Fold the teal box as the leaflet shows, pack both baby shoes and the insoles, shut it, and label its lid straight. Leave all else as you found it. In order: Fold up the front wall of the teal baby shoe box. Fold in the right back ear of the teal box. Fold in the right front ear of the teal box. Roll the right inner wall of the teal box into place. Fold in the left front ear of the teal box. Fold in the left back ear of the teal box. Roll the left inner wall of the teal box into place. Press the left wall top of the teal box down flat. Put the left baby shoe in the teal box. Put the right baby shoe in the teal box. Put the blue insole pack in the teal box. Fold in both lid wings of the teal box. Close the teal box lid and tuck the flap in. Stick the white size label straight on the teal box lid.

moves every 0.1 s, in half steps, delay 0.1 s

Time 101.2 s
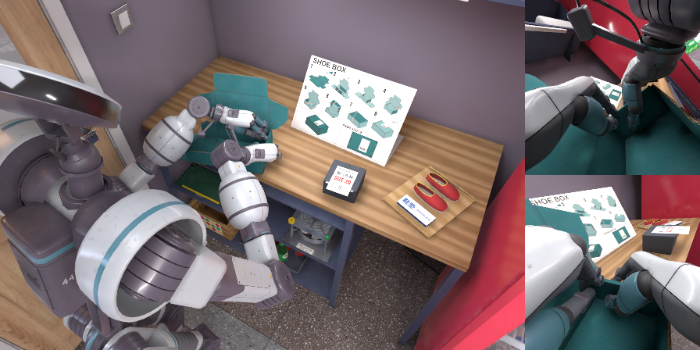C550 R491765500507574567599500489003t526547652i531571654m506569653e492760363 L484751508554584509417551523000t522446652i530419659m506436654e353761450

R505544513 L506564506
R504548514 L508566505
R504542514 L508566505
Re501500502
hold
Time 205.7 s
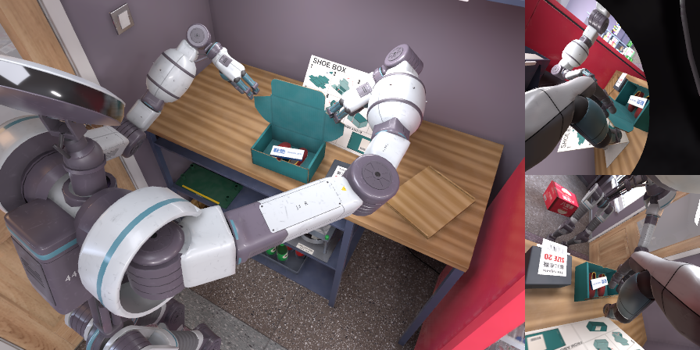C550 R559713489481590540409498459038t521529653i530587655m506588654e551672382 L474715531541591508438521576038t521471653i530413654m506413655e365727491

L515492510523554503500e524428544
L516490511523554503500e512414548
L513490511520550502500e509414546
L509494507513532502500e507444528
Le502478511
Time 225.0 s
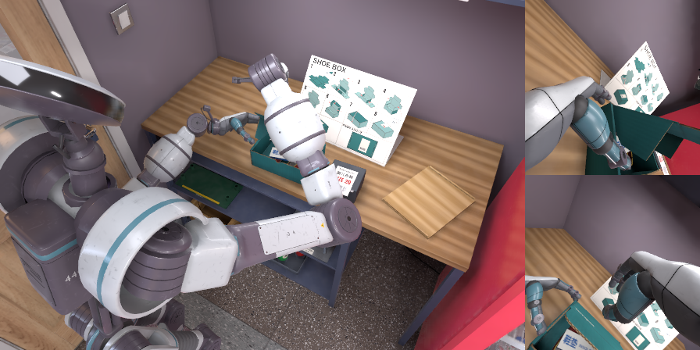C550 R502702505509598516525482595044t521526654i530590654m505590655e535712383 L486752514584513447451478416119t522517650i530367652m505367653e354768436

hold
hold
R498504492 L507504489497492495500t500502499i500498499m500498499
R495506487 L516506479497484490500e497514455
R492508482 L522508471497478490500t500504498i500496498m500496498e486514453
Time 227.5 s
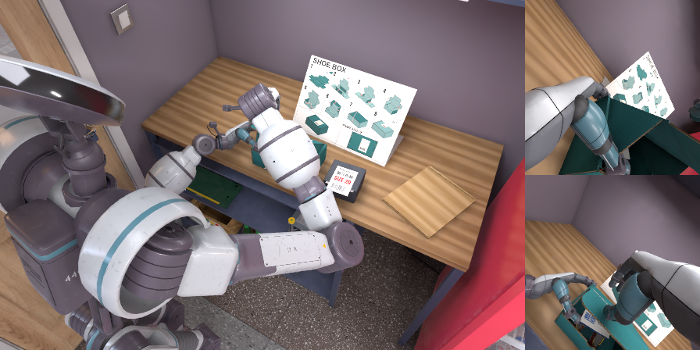C550 R495714490509598517524482595042t521527652i530590654m505590655e536721369 L493753508595508470472480406119t519522647i530361649m506361650e352771423

R499512498500502500500t502495501 L503496501t502484505i499511504m500506501e489494516
R499526494500506500500t502495501 Lt503474506i499517505m500510502e495496512
R498536492505506497500 Lt504475506i499517505
R497534490516504491500
R497524490526502485500t502496501 L502496499t505484503i499514503m500508501
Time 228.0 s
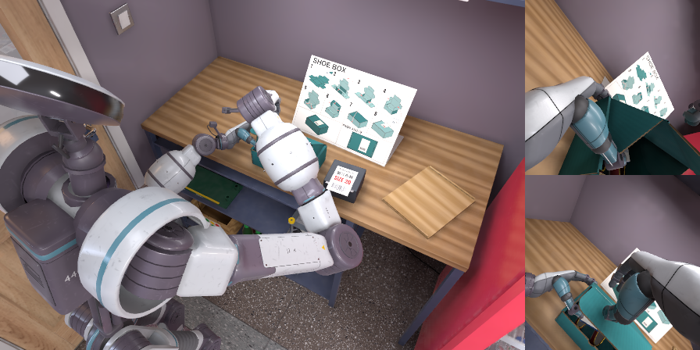C550 R494718490510598517526481595044t521525653i530590654m505590655e535723368 L493753508595508470472480406119t517508650i530368651m506364651e350771425

R494518490531500482500 Lt505487503i499513503m500507501
R494516490534500480500 Lt505490502i499511503
R495514491537500480500 Lt505494502i500509503m500505501
R495516491537500480500t501498501 Lt504496502i500507503m500504501
R496516493536500479500e481538437 Lt504498501i500506502m500503501
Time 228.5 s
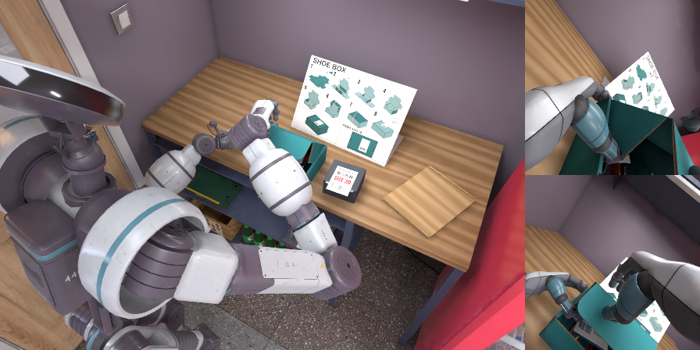C550 R494721488525588540522454586045t522524653i530590654m505590655e533731355 L493752508595508470472480406112t517502652i530371652m505367651e350771425

R496518498531500482500e483532447 Lt503500500i500505501m500502500
R500524504522500487500t501499500 Lt502503500i500503501m501501500
R504524507512500493500 Lt501506499i501500500m501499500
R504516507t501500500 Lt501508498i500498499m501498499
Lt501506499i500499500m500499500
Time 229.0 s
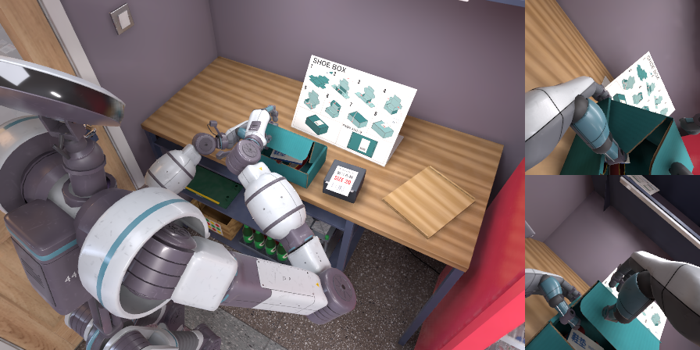C550 R494724488535574558515435575045t522525654i530590654m505590655e529738344 L493752508595508470472479406118t519507652i530370652m506366651e351771425

Rt501499500 Lt501505499
Rt501500499 Lt500499501i500501501m500501501
Lt500495501i501503501
Lt500497501i501502501
Rt500501500 Lt500501500
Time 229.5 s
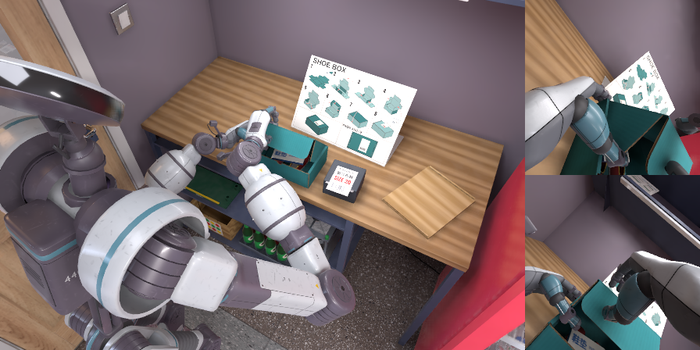C550 R494725489535574558515435574045t522524653i530590654m505590655e528739343 L493752508595509470473479406119t519511651i530368652m506365652e351771425

L501502502t500504499i500501500
Lt501504499i500501500
Lt502503499i499500500
Lt503502500
Rt500501500 Lt502502500
R502502503498500501500
R511504510488500507500t500502500 Lt501501500i500499500
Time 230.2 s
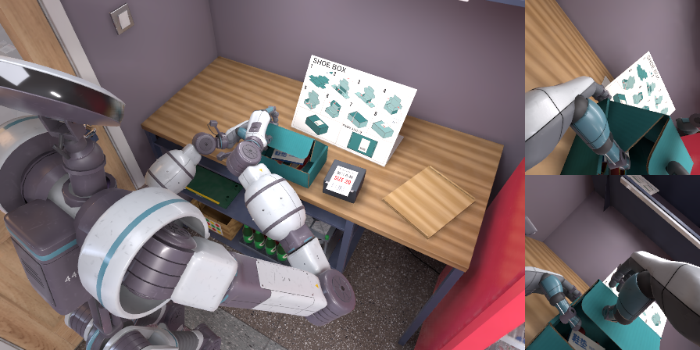C550 R494725489535574558515435574044t522525653i530590654m505590655e528739343 L493752508595509470473479406119t521516650i530367652m506365652e351771425

R517506518476500514500
R522508522469498518500t500501501
R523510524466498520500 L500502500500502500500i500501500
R520512523466500520500e522458552 L503504501500510500500t500501499i500500499m499500500
R518516522466500520500 L504506502499520498500t500503498i500498498m500499499
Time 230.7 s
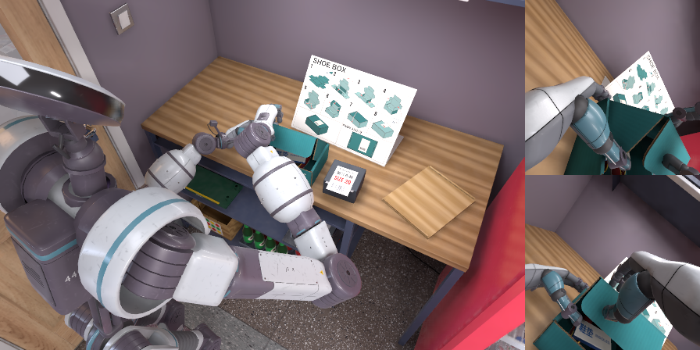C550 R498727492524589540522455587044t521525654i530590654m505590655e532732352 L493752508595509469472479406119t521517650i530366651m506364652e351771425

R514520524466500520500 L503506505497530499500i500497498m500499499
R513520522467500519500t501502499 L501506509498536501500t500503498m500499499
R509512516479500512500 L500502512499538503500t500502499
R504506507491500505500 L502500511501540502500t500502499i500499499m499500499
Rt501504499 L504498507505538504500i499500500
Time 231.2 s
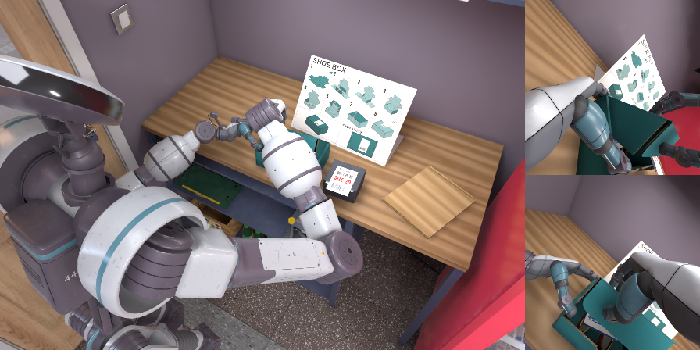C550 R500731495510598517526481595046t521524653i530590654m505590655e535725364 L493753509581508442445479419119t521521648i530362649m506361650e345761448

L506494506509538507500t500502499i500499499m499500499
Rt501504500 L504496507511536510500i500499500
Ri499500500 L505498509511536510500i500499499m501500500
Rt501505500 L507500508511536510500m501501500
R500504500502500499500 L508498505510536508500
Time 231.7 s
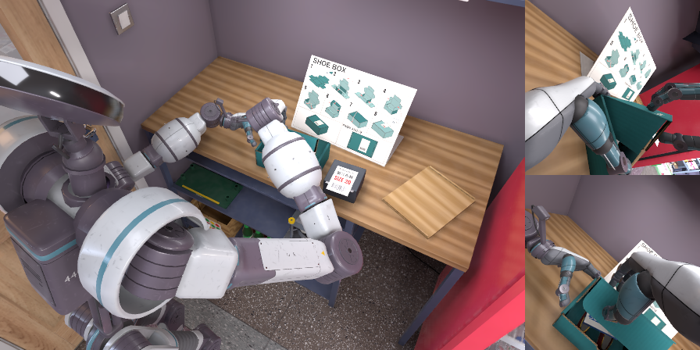C550 R500731495510598517527481595046t521524653i530591655m505590655e535725364 L494753509561517423425481437119t522523647i530361648m506359648e352754461

R498514492510500494500i500499500 L504498502506524506500m500502501
R494526485521500488500 L502500499i500501501
R490534478528500484500t501505500 L501502497501502502500
R487532478530500484500 L501500497m500503501
R489534481525500488500
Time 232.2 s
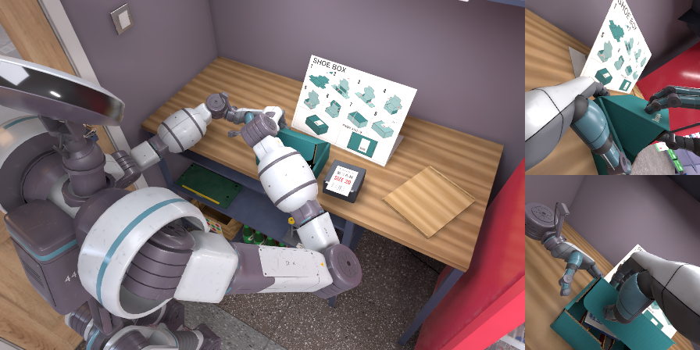C550 R499735492518594530524466591044t521526653i529591655m505590655e533730357 L494753510549522416418480447119t522523647i530360648m506358648e358749469

R491538484521500488500 Li500502501m500504502
R491536484519500489500t501503499e485528451 Lm500504502
R490534483516498491500i501499500 Lm500504502
R493522488510498494500t501503499 Lm499504501
Ri501497500 Lm499504501
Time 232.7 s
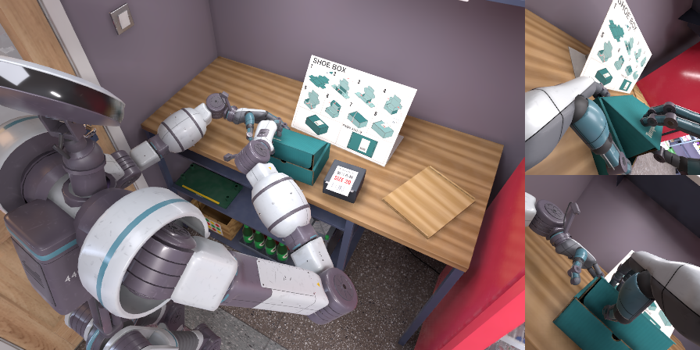C550 R496742488526586544520450584045t521526653i530592655m505590655e529737344 L494753510549523416418480447119t521523647i530361648m506360649e358749469

hold
R499504503
Rt500503500i500496500 Li500500499
R504506500493498504500i500496499 Lm500504500
R512508493482494508500t500504500i500495499 Li500499500
R517510490473494513500
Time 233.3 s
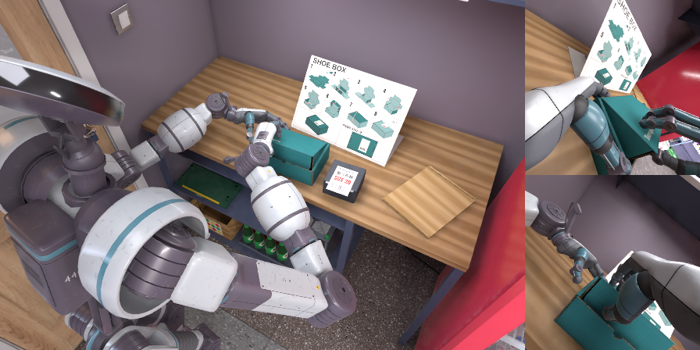C550 R496743488526586544520451584046t522525653i530592655m505590655e529738342 L494753510549523416418480447119t521523647i530361648m506360649e358749469

R514512492468496517500
R507516496468498517500t499505499
R501518497471498515500i500495499 Lm500502501
R500522496477500511500
R500526496483500507500e506490515 Lm500501501
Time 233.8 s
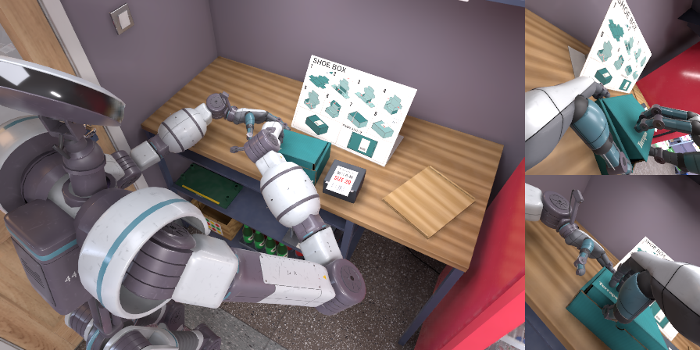C550 R498746486513596524522474594043t522527653i530591655m505590655e534731348 L494753509549522416418480447119t521523647i530360648m506362649e358749469

R498524497489500504500
Rt499501500 Lm500499500
R500508500t499500500i499497500
Rt499499500 L500500500
Rt500499500
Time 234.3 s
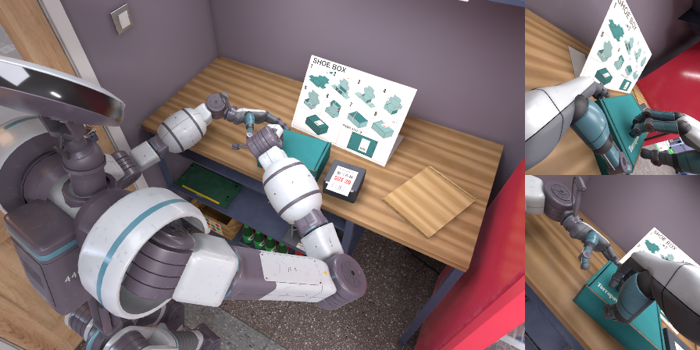C550 R497749484509598516523483596041t521528653i530589654m505590655e535730350 L494753509549522416418480447119t521523647i530360648m506361649e358749469

Rt500499500i500498500
Rt500499501
Rt500499501
R500496500i500500501 L496496505m500499500
R500474500 L470480532
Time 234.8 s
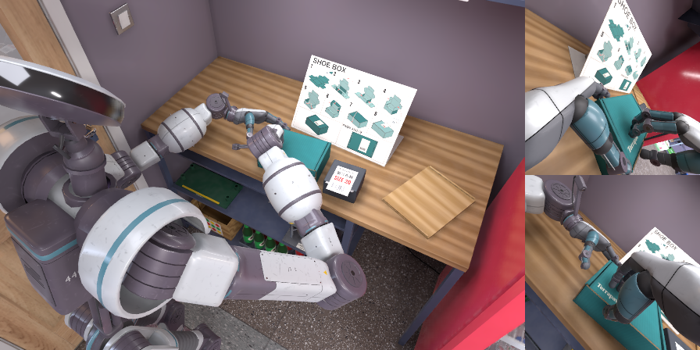C550 R497750485509598515523483596043t521526654i530588654m505590655e535730350 L494753509549522416418480447119t521523647i530360648m506361649e358749469

R501446502 L439460559
R501426502i500501500 L415440569
R498432501i500502499 L416438554
R498456501 L444458531
L478484510
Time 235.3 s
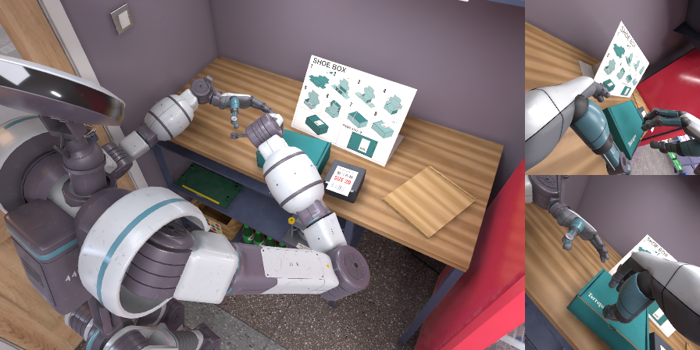C550 R497736485509598516523483596043t521526654i530589655m505590655e537726354 L478741522549523416418480446119t522523647i530360648m506360649e350744475

hold
hold
hold
hold
L497500499
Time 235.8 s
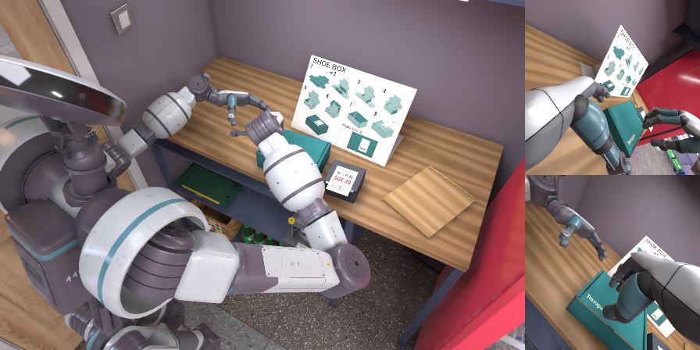C550 R497735485509598515523483596044t521526654i530590654m505590655e538725355 L477741523549522416418480447119t522523647i530360648m506360649e348743475

R497500499
hold
R498502501 L500500500
hold
hold
hold
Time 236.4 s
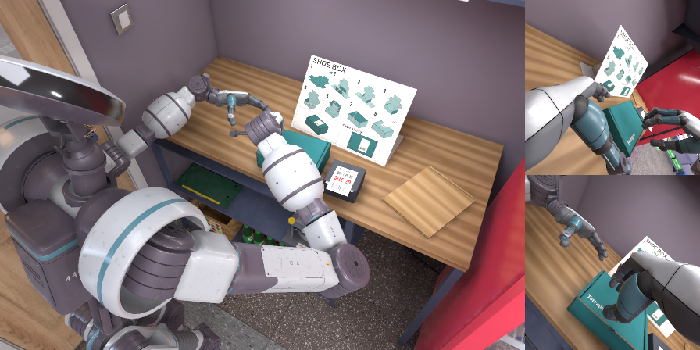C550 R497736485509598515523483596044t521526654i530590654m505590655e537725355 L477740523549522416418480447119t522523647i530360648m506360649e348743475

Rt501498500i500502501
Rt500490501i498512502m501489493
Rt500476501i496523502m502470472
Rt500470500i493533498m502468454
Rt501471497i494524497m501478450
Rt500481497i497514498m501492466
